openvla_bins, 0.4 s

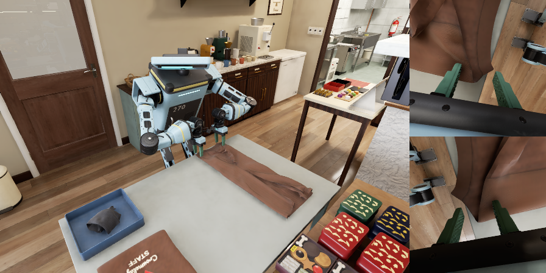R -41 105 1444, 7 89 45, 66 30 -69, 50. L 106 39 1555, 7 90 43, -65 -29 71, 55. Base. Camera 1649, 0 -86 -51

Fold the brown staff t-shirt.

128 128 127 128 130 128 101 129 128 128 128 128 128 113 128 128 128
